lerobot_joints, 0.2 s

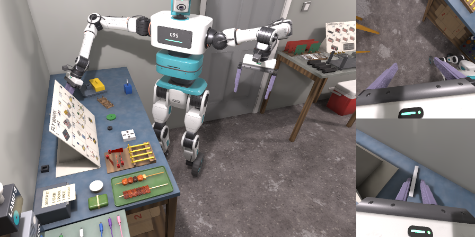R joints 97 83 -129 100 -138 37 73, 495 -552 67, 55 -25 -79, -41 -91 0, 34. L joints 6 109 6 104 112 -97 16, 350 472 324, 0 0 -100, 0 -100 0, 128. Torso joints 391. Base. Camera 1355 487 871, -75 -27 -60, -37 93 5
{"right_j1.pos": 97.1, "right_j2.pos": 83.2, "right_j3.pos": -128.9, "right_j4.pos": 100.0, "right_j5.pos": -138.2, "right_j6.pos": 37.1, "right_j7.pos": 72.6, "right_grip.pos": 26, "left_j1.pos": 6.2, "left_j2.pos": 109.1, "left_j3.pos": 5.9, "left_j4.pos": 104.4, "left_j5.pos": 111.6, "left_j6.pos": -96.6, "left_j7.pos": 15.7, "left_grip.pos": 100, "t1.pos": 391.4, "forward.pos": 0.0, "left.pos": 0.0, "turn_left.pos": 0.0}

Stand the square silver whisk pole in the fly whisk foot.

{"right_j1.pos": 85.3, "right_j2.pos": 78.7, "right_j3.pos": -120.9, "right_j4.pos": 97.3, "right_j5.pos": -147.3, "right_j6.pos": 38.6, "right_j7.pos": 86.1, "right_grip.pos": 26, "left_j1.pos": 6.3, "left_j2.pos": 109.0, "left_j3.pos": 5.7, "left_j4.pos": 104.5, "left_j5.pos": 111.4, "left_j6.pos": -96.6, "left_j7.pos": 15.7, "left_grip.pos": 100, "t1.pos": 392.8, "forward.pos": 0.0, "left.pos": 0.0, "turn_left.pos": 0.0}
